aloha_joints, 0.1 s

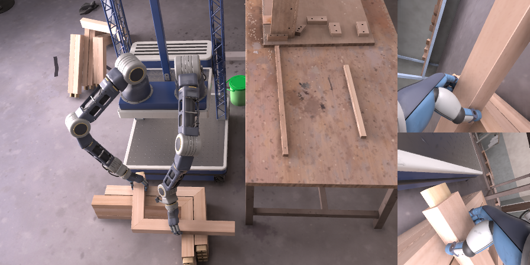R joints 51 110 12 90 -113 -19 -45, 435 -176 170, 24 4 -97, -14 99 0, 56, tips 13 5 104, 17 73 105, 3 73 105, -10 74 102. L joints 6 113 27 71 26 -53 -57, 666 60 171, 0 28 -96, -100 0 0, 56, tips 12 -7 105, 18 -75 105, 3 -75 105, -11 -76 102. Torso joints 280. Camera 1668 393 2042, -65 -11 -75, -7 99 -8
[0.097, 1.975, 0.474, 1.232, 0.462, -0.920, -0.988, 0.69, 0.012, -0.007, 0.105, 0.018, -0.075, 0.105, 0.003, -0.075, 0.105, -0.011, -0.076, 0.102, 0.884, 1.918, 0.203, 1.574, -1.969, -0.326, -0.794, 0.69, 0.013, 0.005, 0.104, 0.017, 0.073, 0.105, 0.003, 0.073, 0.105, -0.010, 0.074, 0.102, 0.280]

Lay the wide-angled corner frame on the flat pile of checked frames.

[0.096, 1.977, 0.473, 1.230, 0.464, -0.919, -0.988, 0.60, 0.012, -0.006, 0.105, 0.018, -0.076, 0.105, 0.003, -0.076, 0.105, -0.011, -0.077, 0.102, 0.882, 1.921, 0.202, 1.569, -1.968, -0.327, -0.790, 0.60, 0.013, 0.004, 0.104, 0.017, 0.074, 0.105, 0.003, 0.074, 0.105, -0.010, 0.075, 0.102, 0.279]
